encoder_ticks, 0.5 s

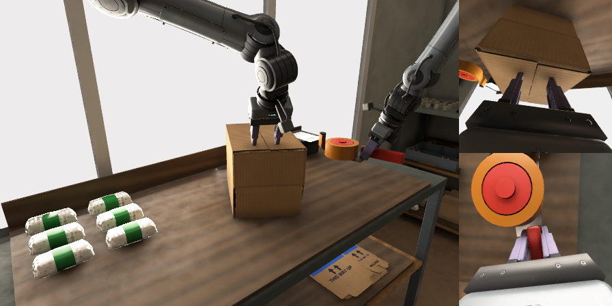R joints 55 55 -122 69 -2 3 -96, 437 -438 949, 36 19 -91, 46 -89 -1, 26. L joints 60 12 -112 103 -51 -64 152, 354 -23 1081, 49 -13 -86, 25 97 0, 49. Torso joints 762. Base. Camera -332 300 1325, 89 -29 -35, -32 -95 -3
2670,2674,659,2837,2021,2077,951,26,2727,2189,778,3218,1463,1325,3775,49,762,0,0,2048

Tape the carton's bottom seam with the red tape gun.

2857,2792,709,3045,1770,2114,1160,0,2729,2187,769,3212,1477,1334,3767,49,763,0,0,2048
